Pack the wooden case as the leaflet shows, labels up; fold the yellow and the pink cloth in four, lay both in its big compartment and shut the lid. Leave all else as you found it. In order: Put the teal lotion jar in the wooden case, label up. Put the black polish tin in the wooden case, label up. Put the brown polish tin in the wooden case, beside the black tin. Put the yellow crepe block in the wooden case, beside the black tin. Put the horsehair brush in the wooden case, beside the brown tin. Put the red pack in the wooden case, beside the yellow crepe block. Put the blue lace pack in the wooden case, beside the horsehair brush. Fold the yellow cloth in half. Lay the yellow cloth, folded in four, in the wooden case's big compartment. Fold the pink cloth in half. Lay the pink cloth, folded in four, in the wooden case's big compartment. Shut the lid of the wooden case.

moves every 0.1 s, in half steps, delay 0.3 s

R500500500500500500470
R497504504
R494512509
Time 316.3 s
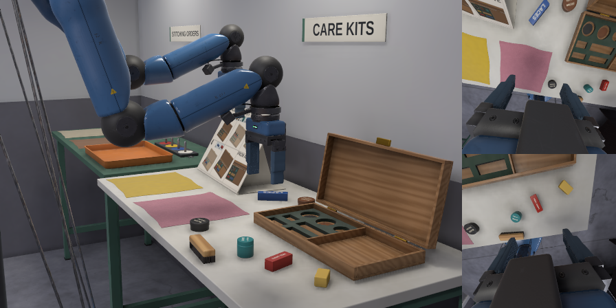C512 R518579549500600500547500411094e444544530 L500558665500600500547500412094e428524640

R490528520
R483544533
R478558543
R474568550
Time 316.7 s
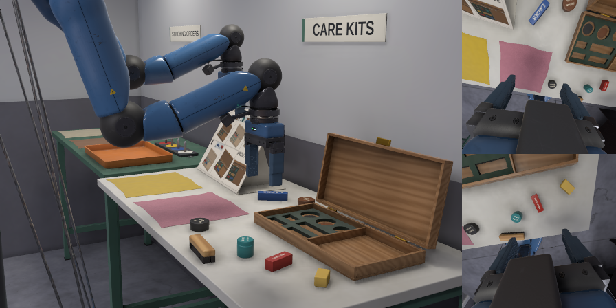C512 R517581551500600500546500411084e444544530 L500558665500600500547500412094e428524640

R473572554
R474574552
R477574546
R480574539
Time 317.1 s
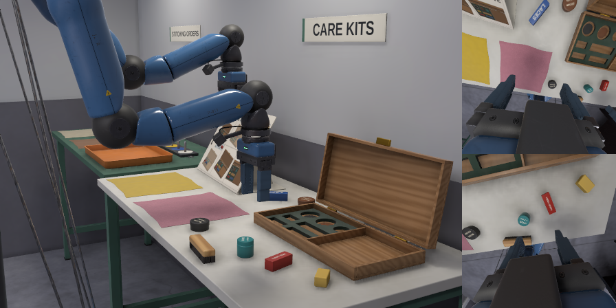C512 R513594561500600499547500412064e440545531 L500558665500600500547500412094e428524640

R487562526
R496546511
R499528504
R500512500
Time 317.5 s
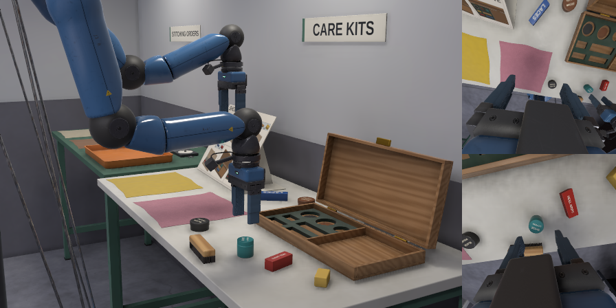C512 R508611570500600499547499412064e438545533 L500558665500600500547500412094e428524640

hold
hold
hold
hold
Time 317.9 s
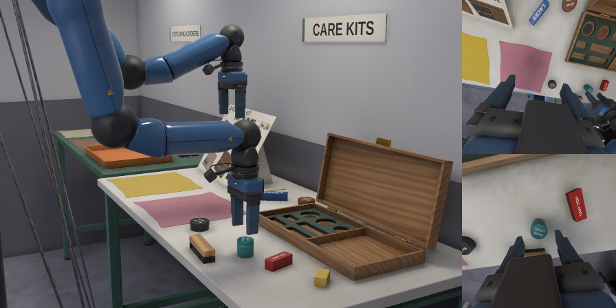C512 R508616571500600500547500412064e438545533 L500558665500600500547500412094e428524640

R500512500
R500528502
R500538502
R500540500
R500536500
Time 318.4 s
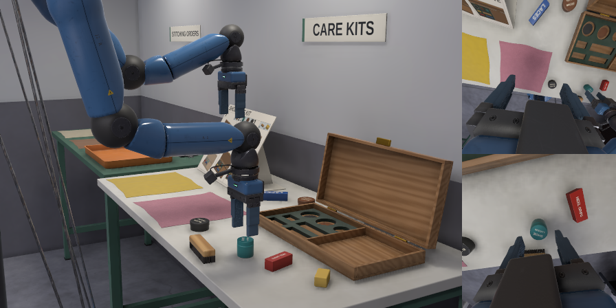C512 R508618571500600500547500412064e438545533 L500558665500600500547500412094e428524640

R500526500
R500514500
hold
hold
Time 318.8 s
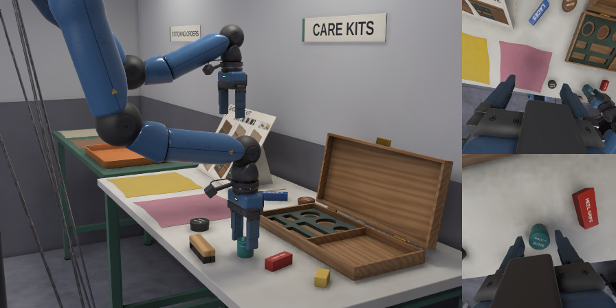C512 R508627571500600500547500412064e440544535 L500558665500600500547500412094e428524640

R498498500500500500475
hold
hold
hold
hold
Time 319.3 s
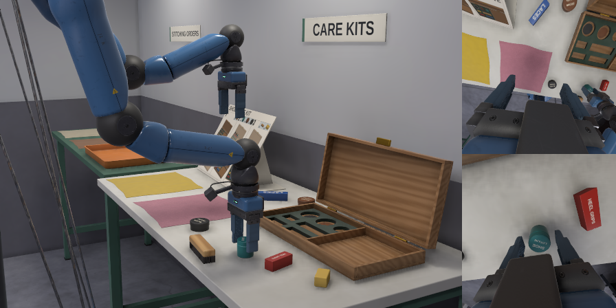C512 R508628571500600500547500412063e441544535 L500558665500600500547500412094e428524640

R500500498500500500497
R500498498
R500488500
R502474498
R509454483
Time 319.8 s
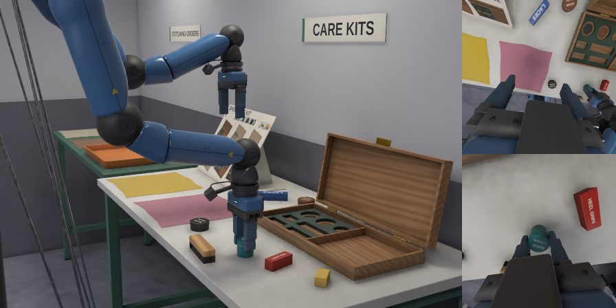C512 R508628571500600500547500412040e441544535 L500558665500600500547500412094e428524640

R521442463
R534446439
R543460423
R546468421
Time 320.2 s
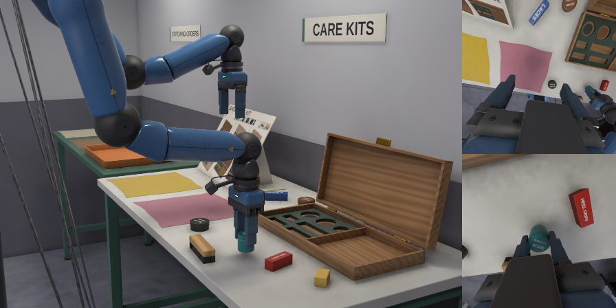C512 R509622570500600500547500412040e440545534 L500558665500600500547500412094e428524640

R542472431500500500500
R532480451
R518486469
R507492485
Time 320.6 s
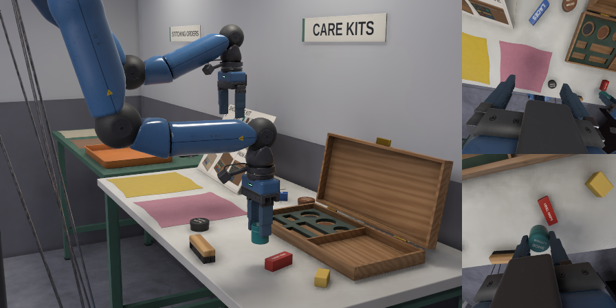C512 R517612555500600500547500412040e442545530 L500558665500600500547500412094e428524640

hold
L498498500
hold
hold
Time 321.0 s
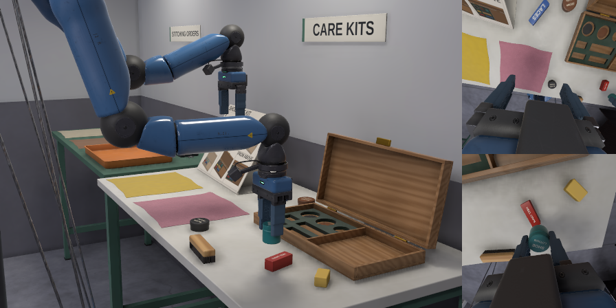C512 R522609547500600500547500412040e444544529 L500558665500600500547500412094e428524640

B502501501
B506502504
B511503507
B515504510
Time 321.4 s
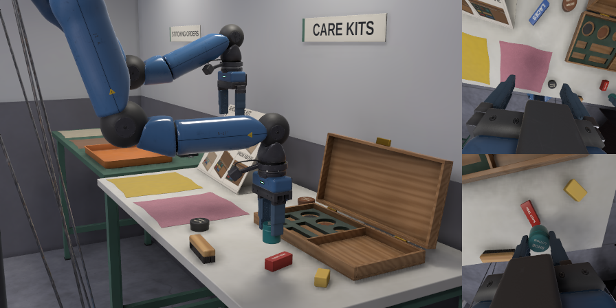C512 R522609547500600500547500412040e444544529 L500558665500600500547500412094e428524640

B519506513
B523507515
B526508516
B528508518
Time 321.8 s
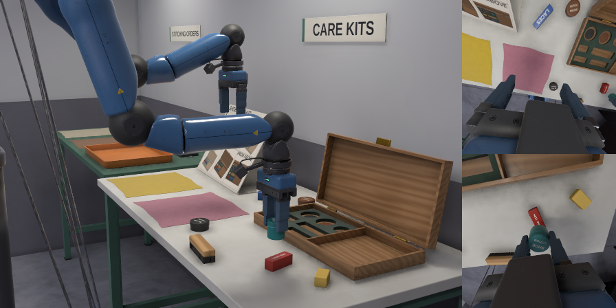C512 R526609554500600500549500413040e448544533 L501558671500600500549500413094e430524644

B530509520
B531510521
B532510521
B532510521
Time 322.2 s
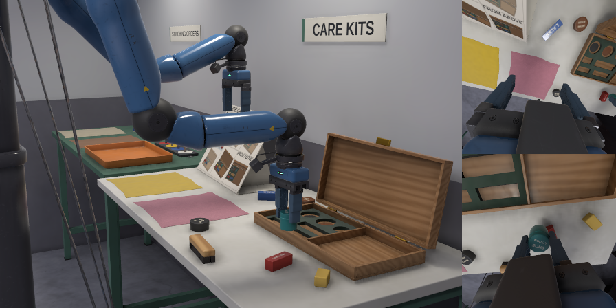C512 R535609571500600500553500415040e458544545 L504558687500600500553500416094e434524654

B533510522
B532510521
B530510520
B528509519
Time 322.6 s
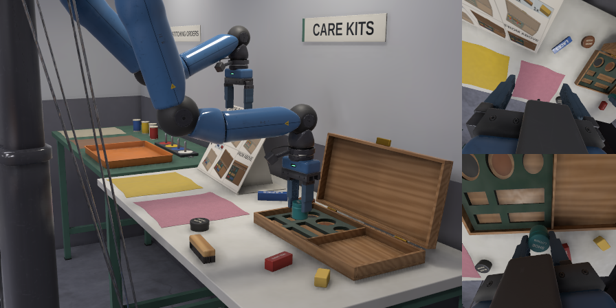C512 R545609592500600500559500419040e469544561 L506558706500600500559500419094e438524668

B526508517
B523507515
B519506513
B516505511
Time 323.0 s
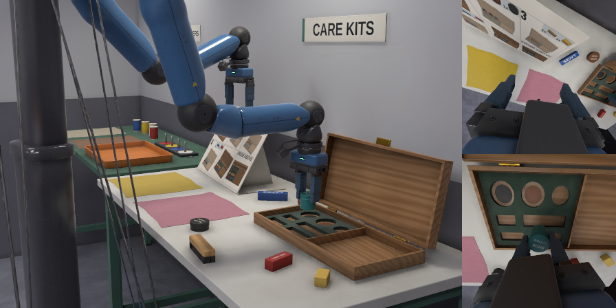C512 R552609613500600500564500423040e479544577 L506558724500600500564500423094e441524682

B512503507
B507502504
hold
hold
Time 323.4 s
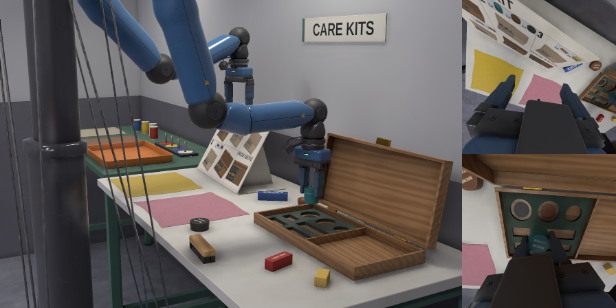C512 R556609625500600500566500425040e485544588 L506559734500600500567500425094e442524691

hold
hold
hold
hold
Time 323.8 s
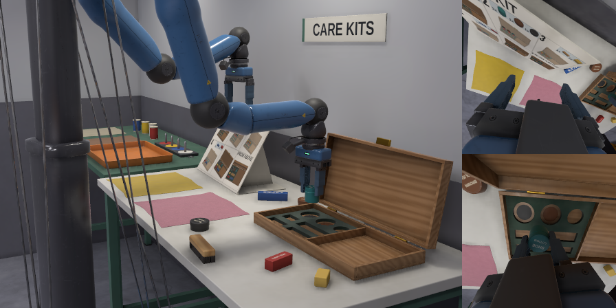C512 R557609626500600500567500426040e486544590 L506558735500600500567500426094e443524693

R507500494
R517500483
R531502466
R543504450
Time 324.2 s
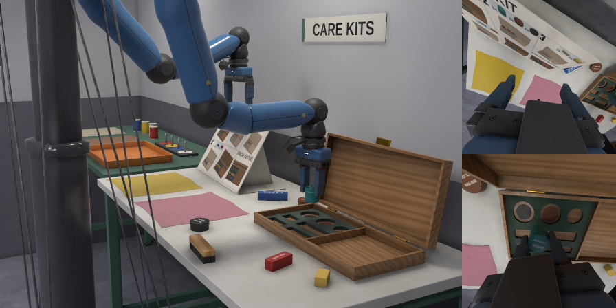C512 R557609626500600500567500426040e486544590 L506558735500600500567500426094e443524693

R555504439
R561508436
R551526447
R536542461
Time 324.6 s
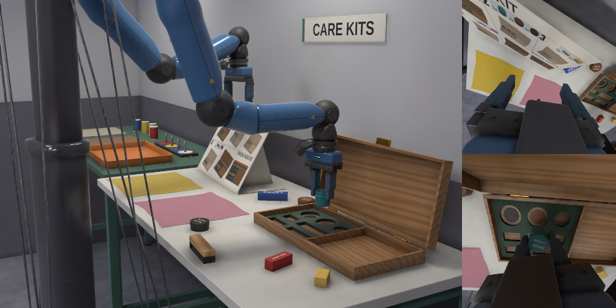C512 R565610618500600500567500426040e490543589 L506558735500600500567500426094e443524693

R518544480
R505536494
R498520499
R500506500
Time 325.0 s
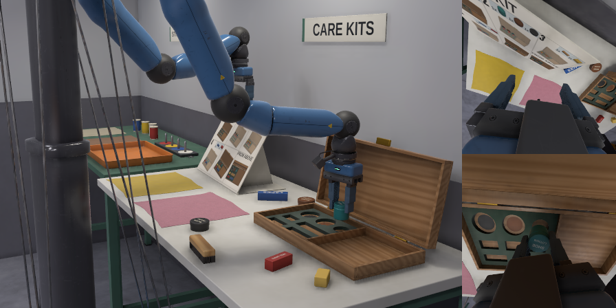C512 R575617607500600500567501426040e499540588 L506558735500600500567500426094e443524693

hold
hold
hold
R497508501
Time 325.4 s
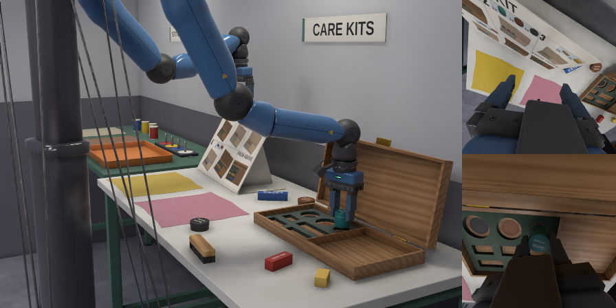C512 R575621607500600500567500426040e501539588 L506558735500600500567500426094e443524693

R496516503
R497518501
R500516500
R500512500
hold
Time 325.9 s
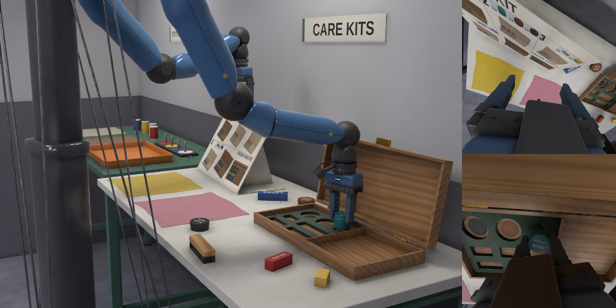C512 R575623607500600500567500426040e501539588 L506558735500600500567500426094e443524693

hold
hold
hold
hold
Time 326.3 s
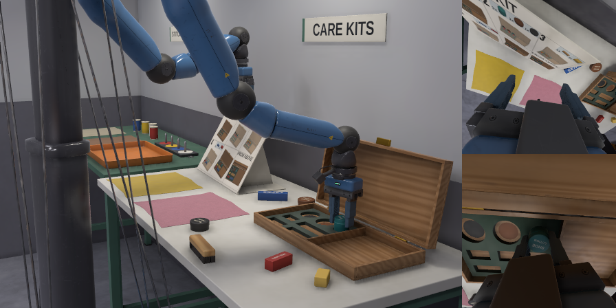C512 R575626607500600500567500426040e502538589 L506558735500600500567500426094e443524693

hold
R498500499
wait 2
R498498499500500500508
hold
R500500500
hold
R500496500
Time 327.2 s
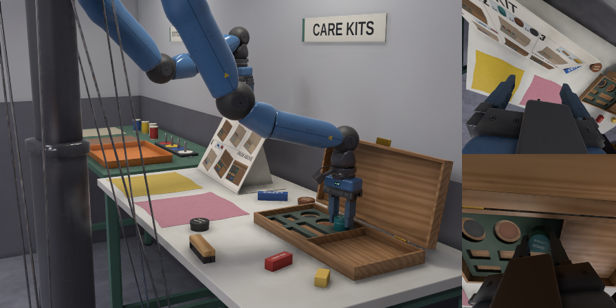C512 R574626607500600500567500426040e502538589 L506558735500600500567500426094e443524693

R500486500
R498474499
R486458502500498500500
R467448504500496500500
